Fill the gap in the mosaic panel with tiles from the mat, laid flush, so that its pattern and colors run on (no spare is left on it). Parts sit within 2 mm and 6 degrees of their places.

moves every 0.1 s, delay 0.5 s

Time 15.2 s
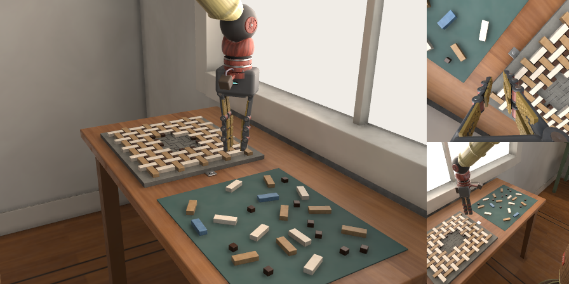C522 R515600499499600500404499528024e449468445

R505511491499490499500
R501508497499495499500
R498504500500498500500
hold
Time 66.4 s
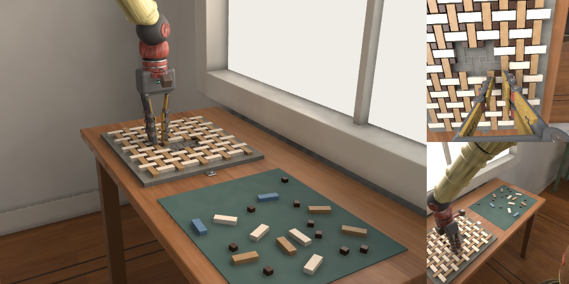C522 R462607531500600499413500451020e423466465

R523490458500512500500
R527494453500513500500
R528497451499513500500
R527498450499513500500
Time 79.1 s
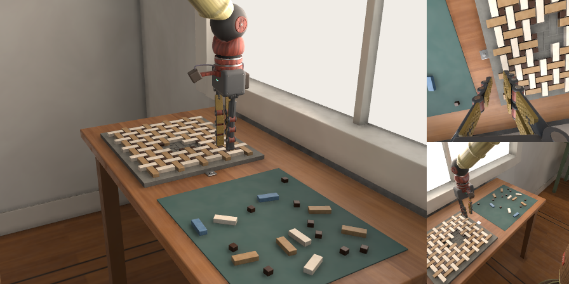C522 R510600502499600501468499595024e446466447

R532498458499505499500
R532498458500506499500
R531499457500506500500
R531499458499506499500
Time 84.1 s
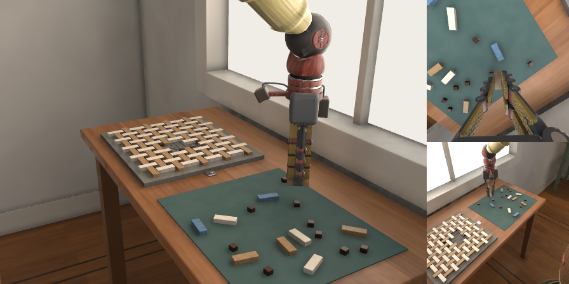C522 R543601458500600500514500599015e463469424

R463498539500513500500
R463499539501512501500
R463498539501512501500
R463497538501513500500
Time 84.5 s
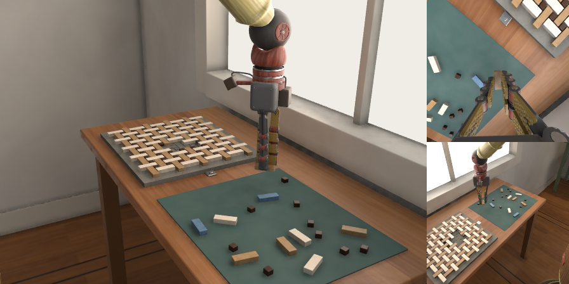C522 R526600477500600500535500594015e455465433

R463498538501513500500
R463498538501512501500
R463499539500512501500
R464499538500513500500
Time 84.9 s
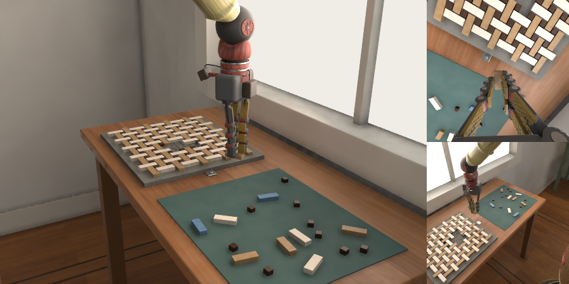C522 R510600494500600500552500585015e447463442

R468500533501513500500
R473502527501512500500
R481506520501512501500
R487508514501511501500
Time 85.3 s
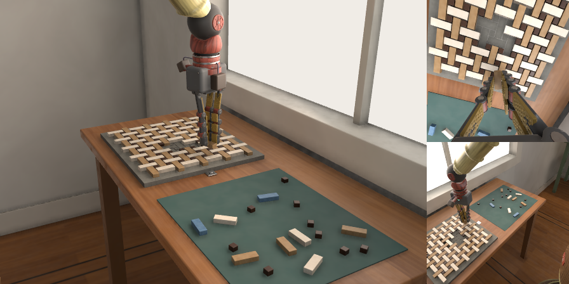C522 R494600511500600500567500574015e438463451

R493508507501508500500
R497506501501504500500
hold
Re505504506
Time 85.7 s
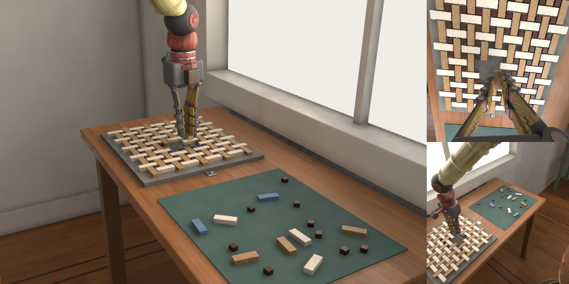C522 R480601526501600500580500560015e430465459

hold
hold
R501499498
R502499497
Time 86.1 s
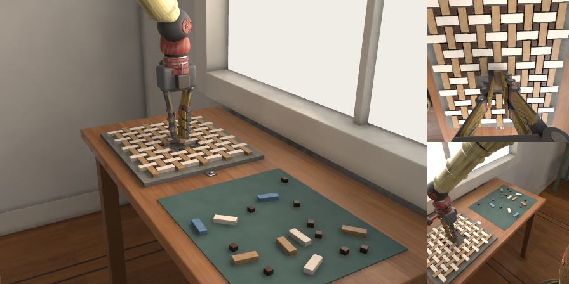C522 R476605531500600500587500550015e429469463

R502501497
R501502498
R500503499
R500502499
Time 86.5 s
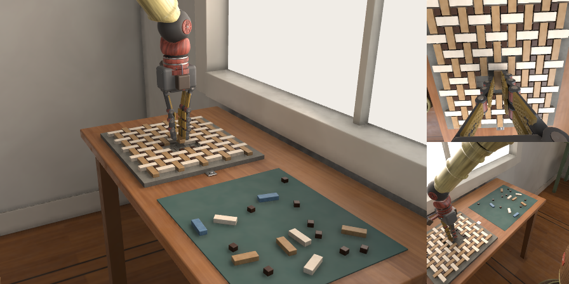C522 R476605530500600500587500549015e429468463

hold
R500498499
hold
hold
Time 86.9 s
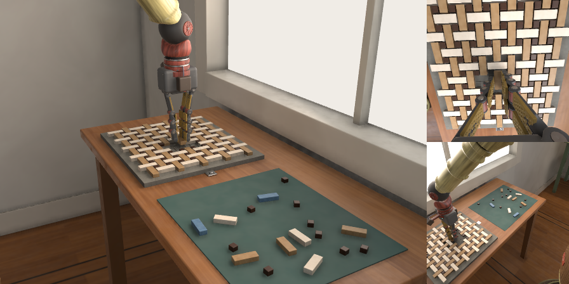C522 R477606530500600500587500549015e430469463

hold
hold
R501498497
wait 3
R499498500
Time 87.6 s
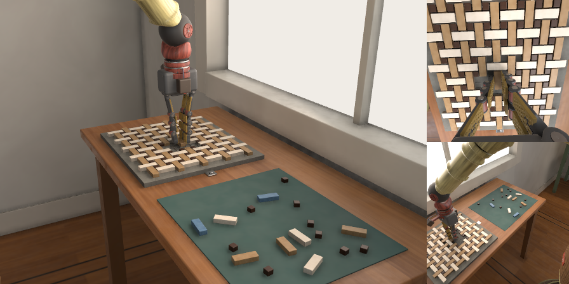C522 R476607530500600500587500549015e430470463

R499498500500501500505
hold
R500498499500500500500
hold
hold
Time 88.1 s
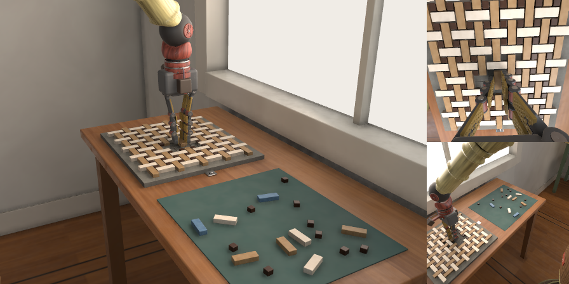C522 R477607530500600500587500549015e430470463

hold
hold
hold
R505496501
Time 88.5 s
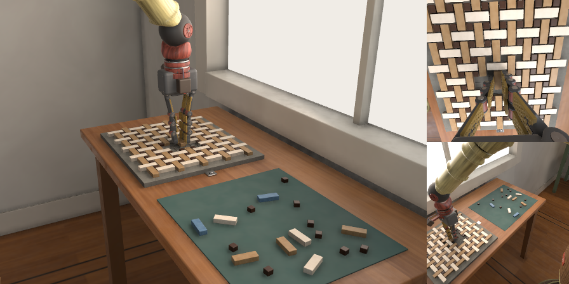C522 R477607530500600500587500549015e430470463

R509494504
R508496503
R504500500
R502502499
R501501499
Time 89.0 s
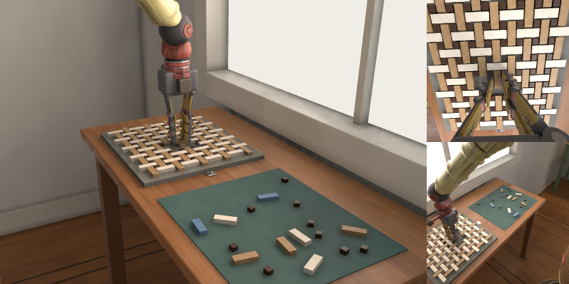C522 R477607530500600500587500549020e430470463

R500500499
hold
hold
R500492497500499500504
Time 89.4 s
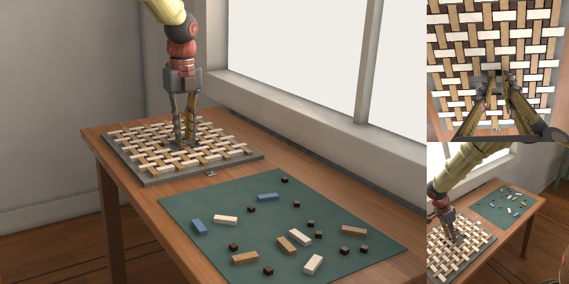C522 R479607532500600500587500549020e431472464

R501484493500497500500
R505480480501495500500
R508483466500492500500
R511489456500490500500
R513494453500489500500
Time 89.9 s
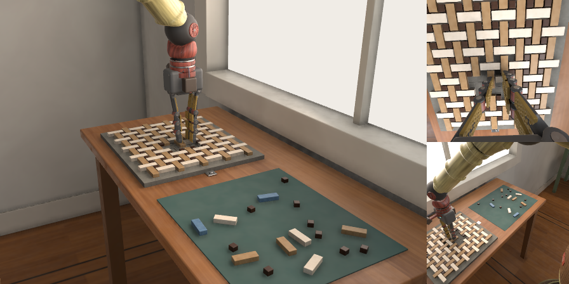C522 R480607532500600500587500549020e432472464

R513498451499489500500
R513498452499489500500
R512499451499489500500
R513498451500490500500
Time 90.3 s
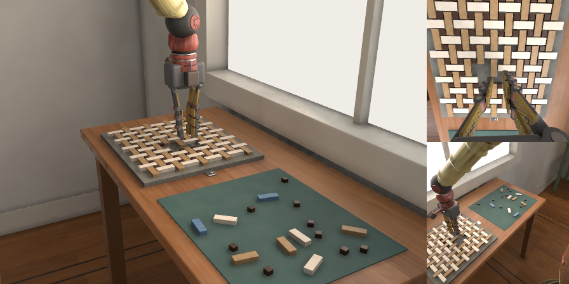C522 R482601524500600500583500556021e432464458

R513498451500490500500
R513498451499489500500
R512499451499489500500
R513499452499489500500
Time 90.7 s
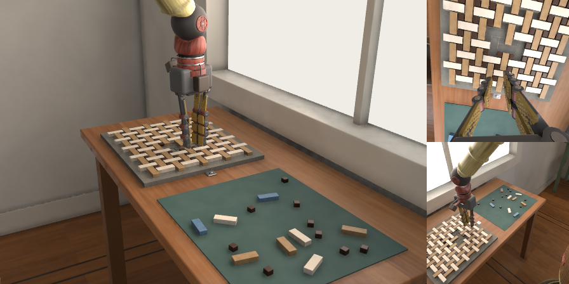C522 R487600506500600500574499567024e435457448

R513498452499489500500
R512499451499489500500
R512499451499490500500
R512499453499490500500
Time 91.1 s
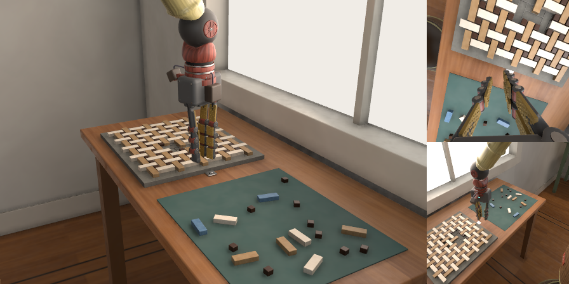C522 R493600486500600501563499578024e439452437

R510502456499489500500
R509505461499489499500
R506509471499490499500
R504512481499491500500
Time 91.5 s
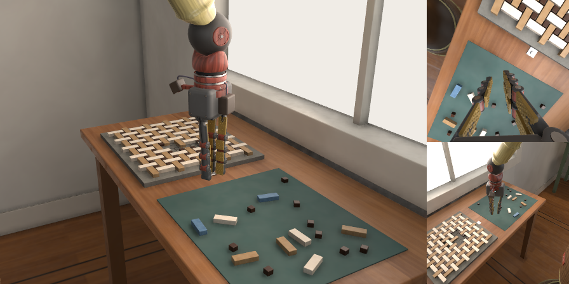C522 R498600465500600501549499587024e443449426

R502511490499493500500
R500508497
R499503500500499499500
R498500500
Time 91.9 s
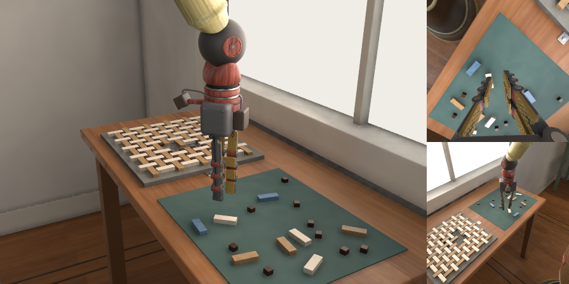C522 R504601445499600501534500594024e447448416

hold
hold
hold
hold
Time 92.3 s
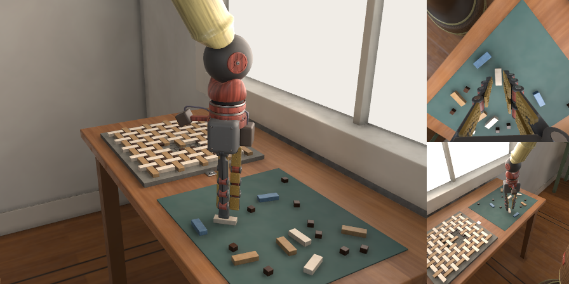C522 R506607438499600500523500597024e450451414

hold
R498499501
hold
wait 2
R499502500
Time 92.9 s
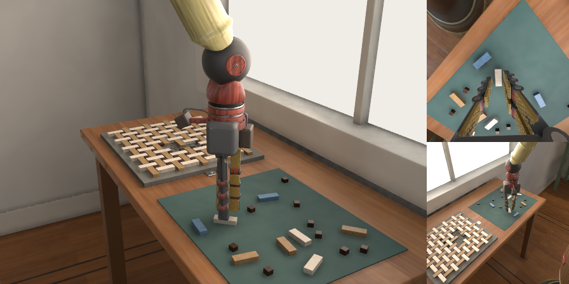C522 R506607438500600500522500597024e450451414

R499505500
R498506500
R499503500
R499501500
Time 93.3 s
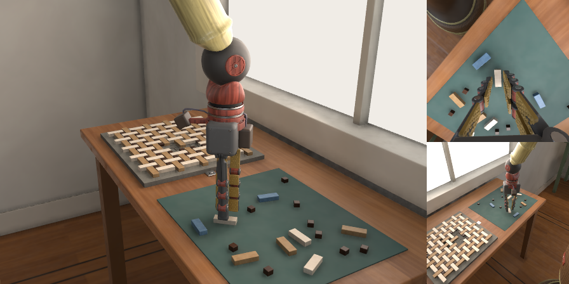C522 R506608438500600500522500597024e450452414

R499500500
R499499500500500500488
hold
hold
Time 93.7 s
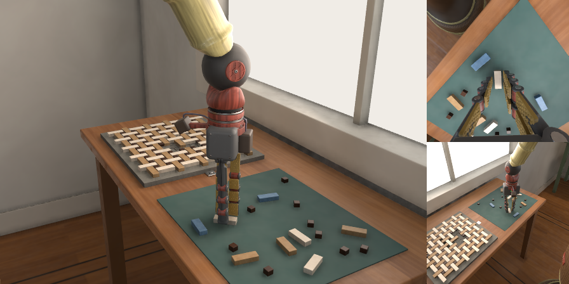C522 R506610438500600500522500597024e451453415

hold
hold
hold
hold
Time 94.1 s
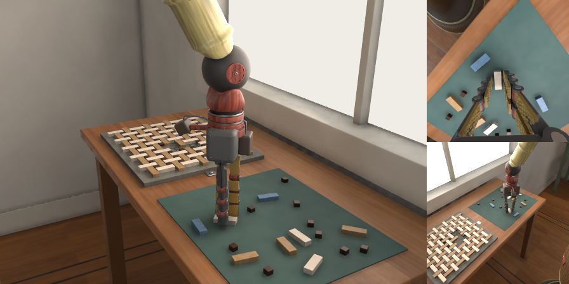C522 R506611438500600500522500597024e452454415

hold
hold
hold
R498490500500499500500
